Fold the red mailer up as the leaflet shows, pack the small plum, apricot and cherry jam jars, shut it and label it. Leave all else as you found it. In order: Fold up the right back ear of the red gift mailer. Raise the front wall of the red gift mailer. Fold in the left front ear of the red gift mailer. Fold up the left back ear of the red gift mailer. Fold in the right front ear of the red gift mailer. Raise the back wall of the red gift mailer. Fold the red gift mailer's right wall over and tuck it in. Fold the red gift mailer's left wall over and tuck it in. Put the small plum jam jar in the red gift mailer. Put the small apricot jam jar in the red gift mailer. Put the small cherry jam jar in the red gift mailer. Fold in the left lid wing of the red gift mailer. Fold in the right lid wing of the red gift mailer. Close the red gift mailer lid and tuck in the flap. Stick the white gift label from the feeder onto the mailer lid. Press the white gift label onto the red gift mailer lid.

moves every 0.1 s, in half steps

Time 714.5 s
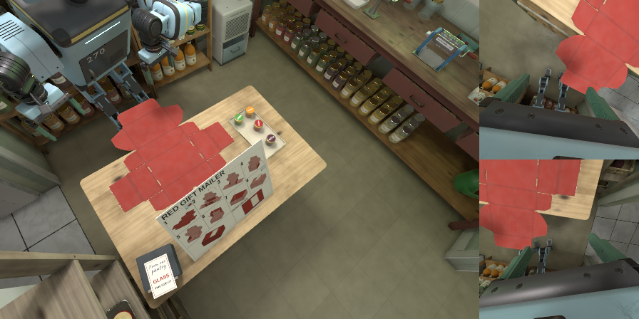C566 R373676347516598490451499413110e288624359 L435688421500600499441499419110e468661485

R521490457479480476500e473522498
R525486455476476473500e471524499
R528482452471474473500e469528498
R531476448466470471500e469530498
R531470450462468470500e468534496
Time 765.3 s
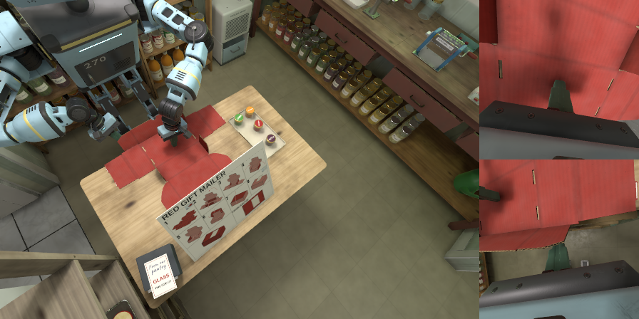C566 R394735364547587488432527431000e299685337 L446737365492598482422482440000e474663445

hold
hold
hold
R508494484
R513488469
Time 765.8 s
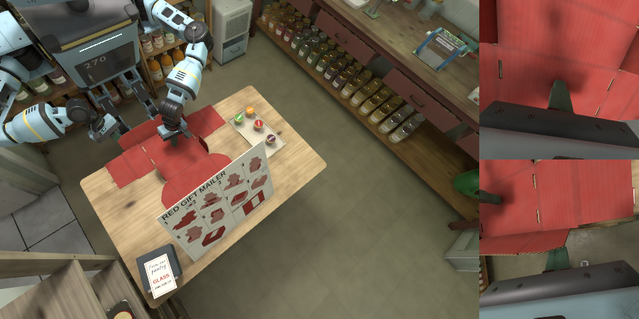C566 R395734362547587488432527431000e299685337 L446737365492598482422482440000e474663445

R517486467502498499500
R520486470503498497500
R525486472502498495500
R530486474502498495500e512488497
R537484480505498496500
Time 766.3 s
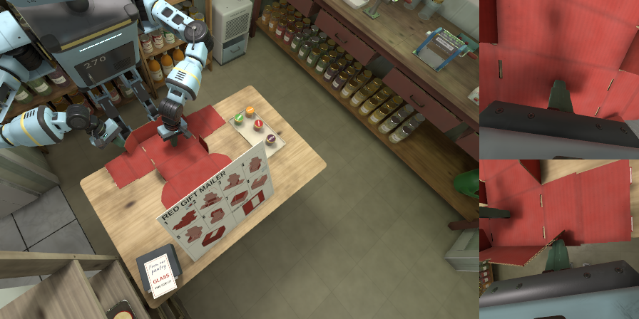C566 R401730355550586491435531431000e300683337 L446737365492598482422482440000e474663445

R542484487505498496500
R546488496504498494500
R545492505504498494500
R545496514504496494500
R542498522504496494500
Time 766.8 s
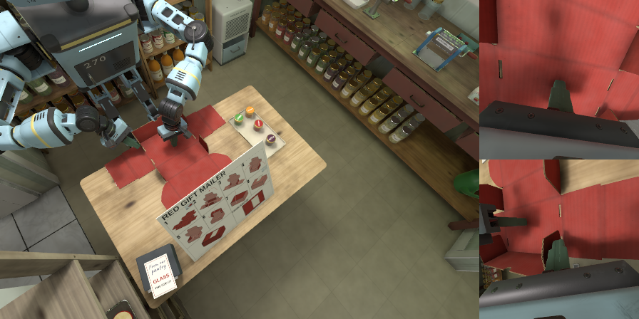C566 R413727356554584496439536430000e309683335 L446737365492598482422482440000e474663445

R533502527
R528504532503500497500
R520508533
R514510533
R506510530
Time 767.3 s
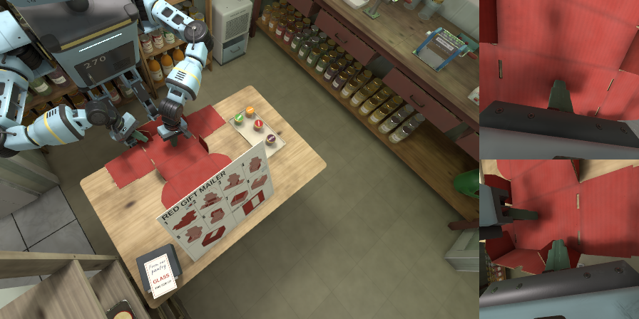C566 R419728365556583497439539430000e317686336 L446737365492598482422482440000e474663445

R502510525
R500510520
R500510515
R500506506
hold
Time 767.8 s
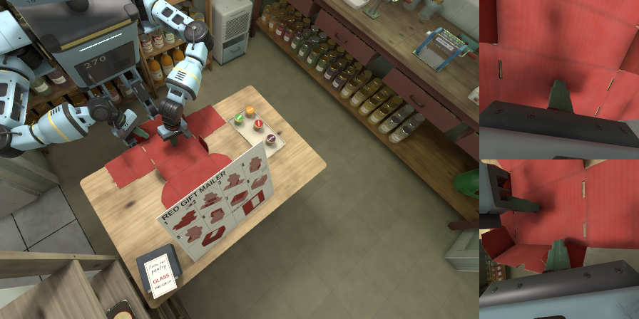C566 R419730369556583497439539430000e319687336 L446737365492598482422482440000e474663445

hold
R503496481 L500520500
R503490464
R496488454
R487490453e468482496
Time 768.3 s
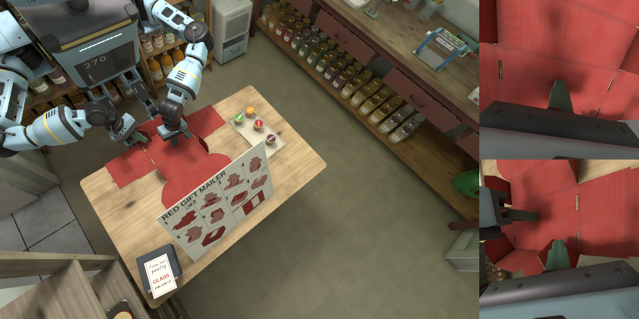C566 R418728362556583497439539431000e316686336 L446737365491598482422482440000e474663445

R477492455499500503500e466480497
R471496460497502503500e465486499
R467502468497502503500
R466504475497502508500
R476504469503504518500
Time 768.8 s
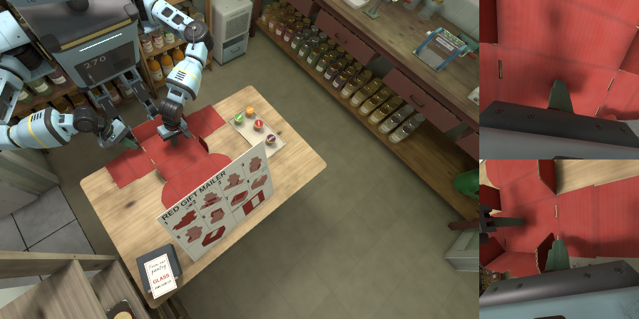C566 R409727354551586495436534431000e307682336 L446737365492598482422482440000e474663445

R489500457512504530500
R499492440518506542500
R510482431518506549510
R533468434510504539509
R558458441500502526511
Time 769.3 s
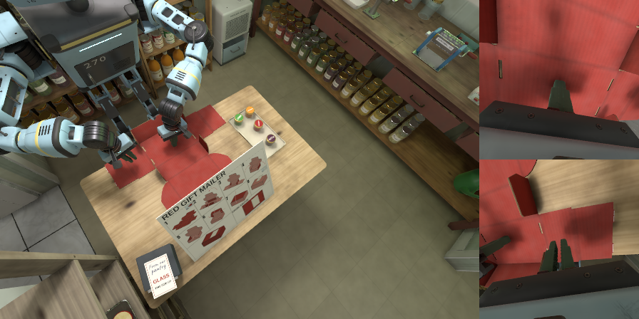C566 R412722338519598505424518437009e323675335 L446737365492598482422482440000e474663445

R574460448492502518500
R582472453491502515508
R585492458490502513500
R584510463489502511500
R569530473491500510500
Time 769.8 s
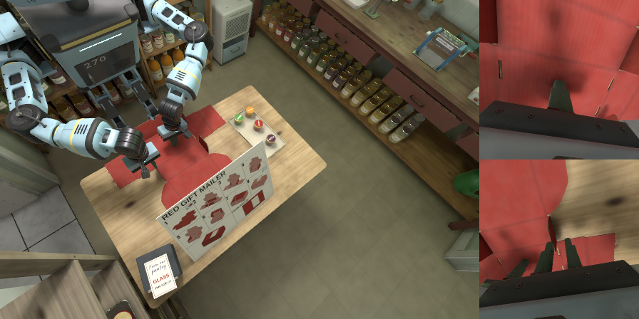C566 R432717327507600499422505438023e353669343 L446737364492598482422482440000e474663445

R551550481492500508497
R530562488494500502496
R512564493
R503546497497500499497
R502520499500500500500
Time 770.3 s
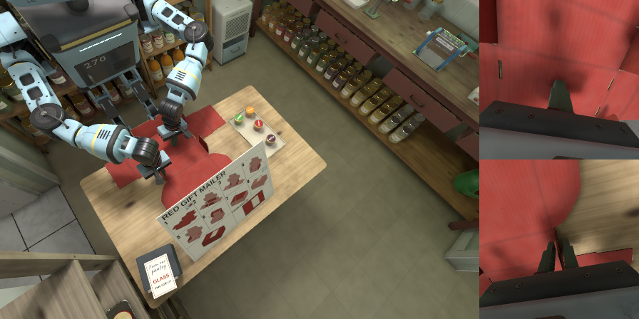C566 R439730325503600496422500438016e363675349 L446737364492598482422482440000e474663445

R504504498500500500497
hold
R501504497500500500497
R501502497
R501502497500500500497
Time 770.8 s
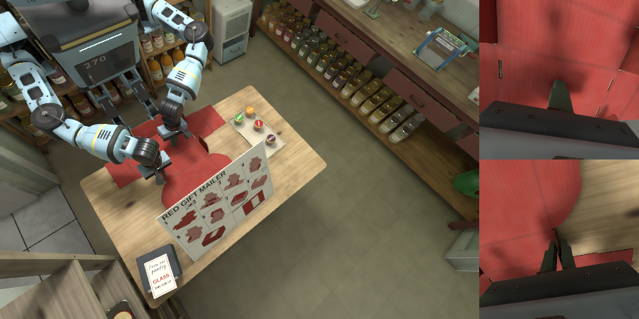C566 R439731325503600496422500438005e364675350 L446737364492598482422482440000e474663445

hold
R501502497500500500497
hold
hold
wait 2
R500502496498500501508
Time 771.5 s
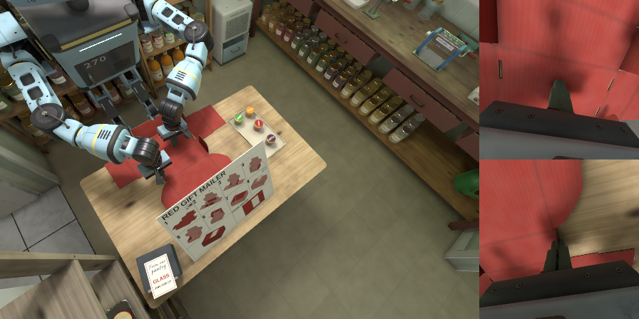C566 R439730325504600496422501438002e364675349 L446737364491598482422482440000e474663445

hold
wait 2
R500502496500500500508
hold
hold
R499498498
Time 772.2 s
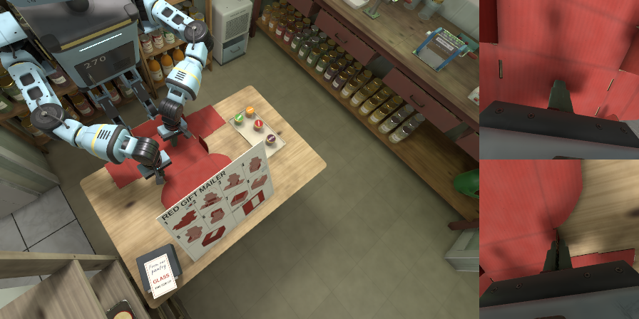C566 R439730325504600496422501438003e363675349 L446737364492598482422482440000e474663445

R497492503
R492488508
R488486512
R485484517
R481482523
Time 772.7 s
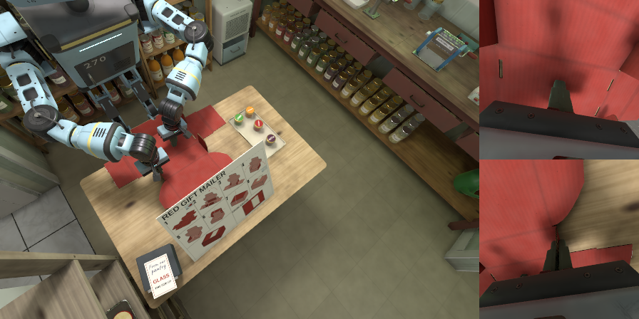C566 R437728327505600495421501438003e359674347 L446737365491598482422482440000e474663445

R479482528
R479486533
R478490535503498503500
R475496539
R475502539e478494488 L506520498
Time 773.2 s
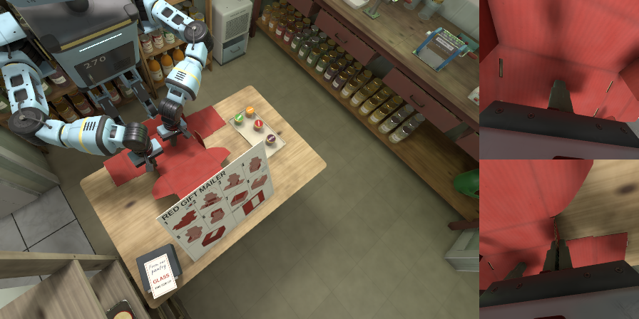C566 R432725333505600494421500439003e352672343 L445737365491598482422482440000e474663445

R475508539
R474516537
R476520536
R477526533
R480530530
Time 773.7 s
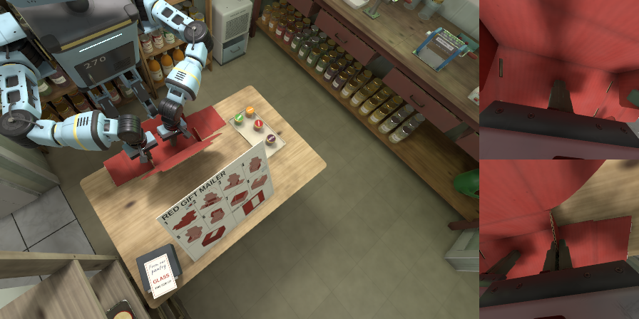C566 R425726342505600494421501439003e346672340 L445737365491598482422482440000e474663445

R482530525
R487528521
R493522514
hold
hold
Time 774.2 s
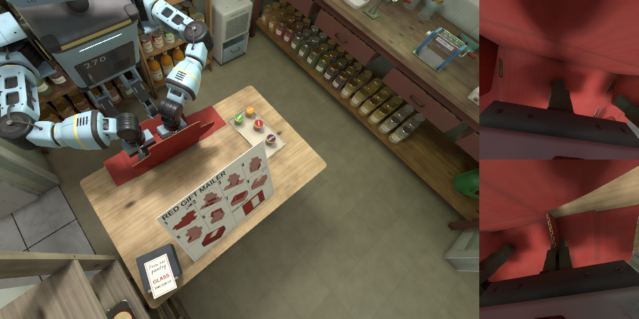C566 R422730346505600495421500439003e344674339 L445737365491598482422482440000e474663445

hold
R501508502500498500490
R500506500497500497500
R499504498491500493500
R500506500488500492500
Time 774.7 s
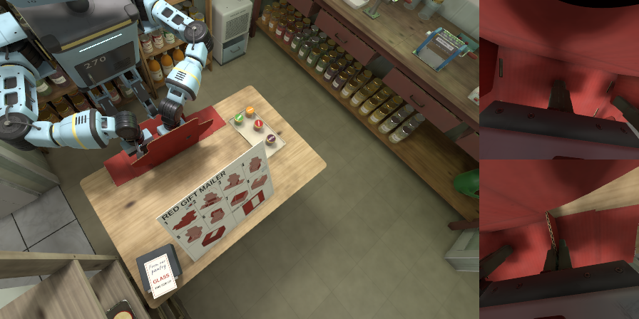C566 R422730346508599491421501439002e342674339 L445737365491598482422482440000e474663445

R500506500487500490500
R500506500485500489500
R500508500485500489500
R500506500485500491500
R500506500485500491500
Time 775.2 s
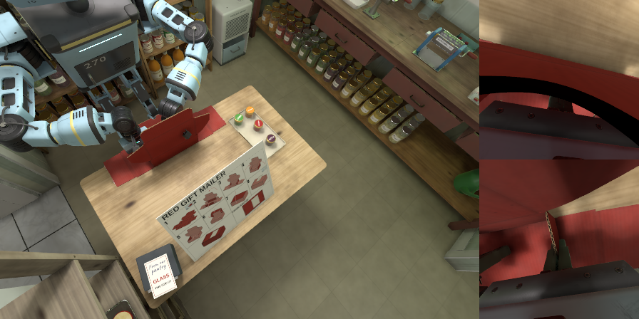C566 R421732347517596478421500439002e338675337 L445737365491598482422482440000e474663445

R498508501485500489500
R498508501485500489500
R498506501485500491500
R499508503487500490500
R502502499503500501500 L502502499500500500500
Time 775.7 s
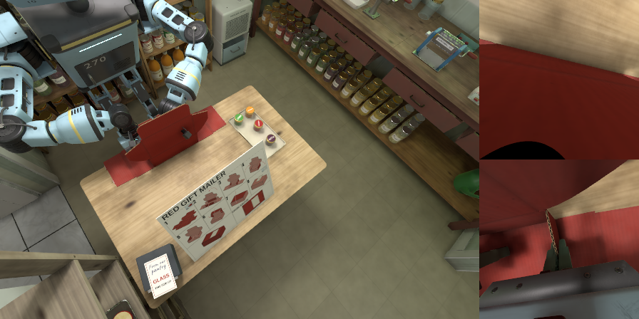C566 R421733347524592469421500439002e336676337 L445737365491598482422482440000e474663445

R500502500507500506500
hold
hold
hold
hold
R498504501502500504500 L504482498
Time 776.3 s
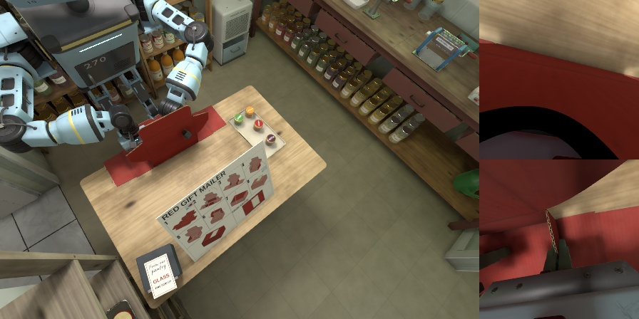C566 R421733347523593471421500439002e337675337 L445737365491598482422482440000e474663445

L506456500501500497500
L504422500
L501402502500496500510
L503406518503480501500
Re503504501 L507428538506462504522e509444531
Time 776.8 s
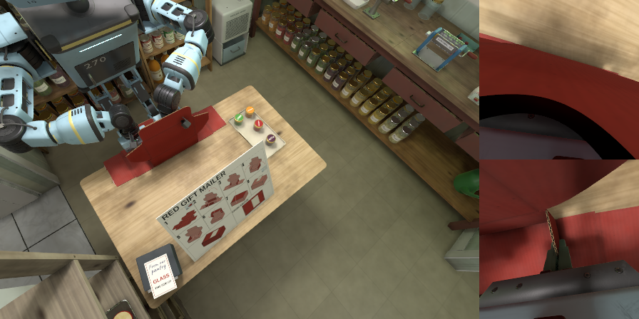C566 R421733347522593471421500439002e337675337 L446717366493598483426483435010e475653448

L511458552509448505500
L512482560511438506514
L511494563511436506500
L512496560510436504519
L515498548510434504500e506478526
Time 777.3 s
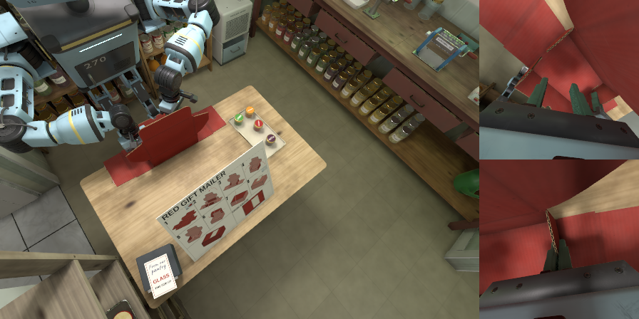C566 R421733347522593471421500439002e337675337 L450711382496599488473488404051e479643459

L520500533510434502525e501478519
L524502520510436502500e497482508
L527504513509436501527e496490502
L528506510511434500500e495492498
L526506511509438501516
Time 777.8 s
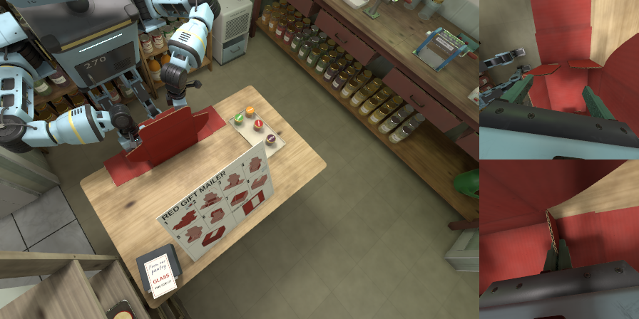C566 R421733347522593471421500439002e337675337 L456712388499600496535497406096e479639462

L521516509506452500500
L514528507504466500500
L507520501502482499500
hold
hold
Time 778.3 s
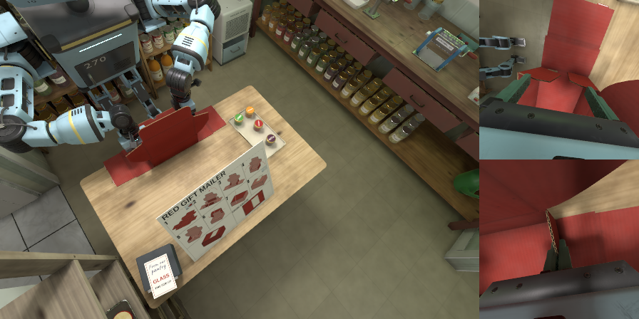C566 R421733347522593471421500439002e337675337 L459715389500600500559500419106e479640461

hold
L500510500
L499518498
L499518498
L501512497500502500493
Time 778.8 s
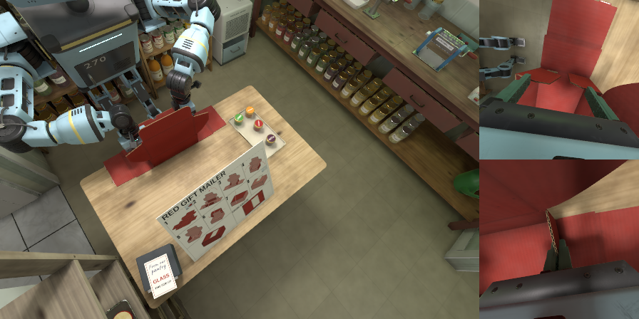C566 R421733347522593471421500439002e337675337 L459718389500600500559500419106e479641460

L506510493
L512512486500500500484
L513514484
L513516484499500498485
L510516487
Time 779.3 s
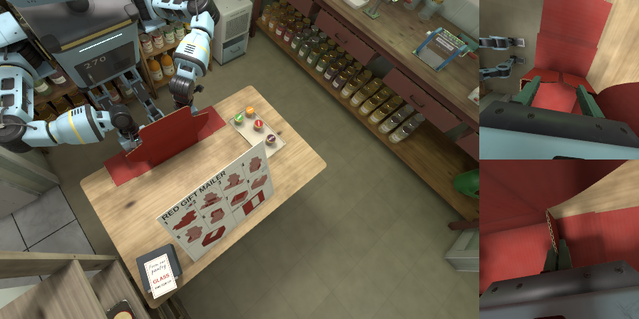C566 R421733347522593471421500439002e337675337 L462720385500600500558501419069e478643458

L510514487
R500506500 L509518490
L507520495
hold
hold
R502504499501498502511
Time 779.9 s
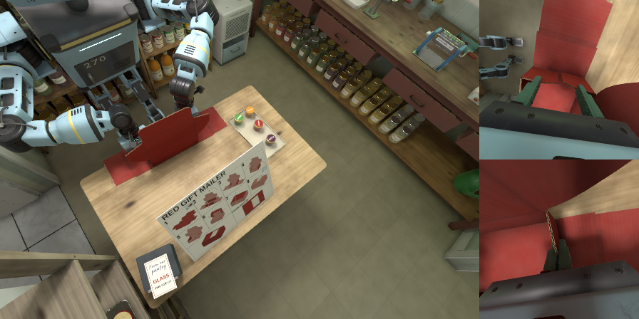C566 R421732347522593472421500439002e337675337 L462720384500600500558500419069e478644457

R501496502501498502520
R493468509
R486436514501500502507
R474418511504502505500
R462418498513502510496
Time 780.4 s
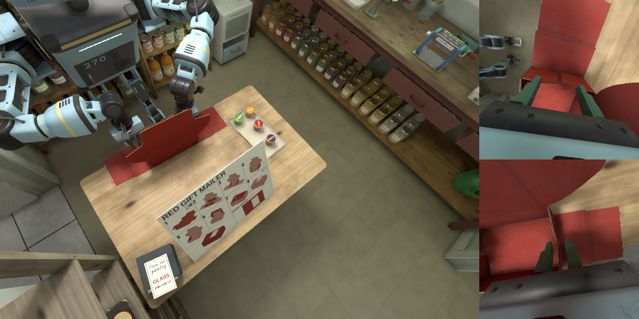C566 R416718350520595474421500439021e335669336 L463720384501600498558498419069e478644457

R446442468526504522500
R431472442534506529492
R422500433530504524500
R417522435520502516495
R415536440513502510500
